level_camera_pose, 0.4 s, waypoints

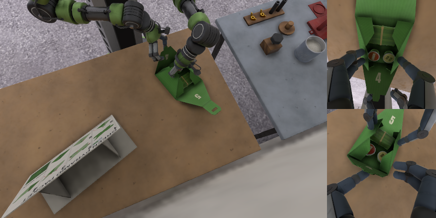R 15 796 497, 40 78 -49, -38 -34 -86, 47, tips 0 -33 129, 12 31 130, -12 31 131. L 92 800 431, -3 99 13, -79 5 -61, 73, tips 0 46 145, 12 -45 147, -12 -45 147. Base. Camera 1655, 2 96 29, 100 -2 0
R504699374540578451462466414047t500500500i500500500m500500500 L523700358497599513421505439073t500500500i500500500m500500500 B500500500

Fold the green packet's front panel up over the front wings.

R510701366542572445441475423047m500501500
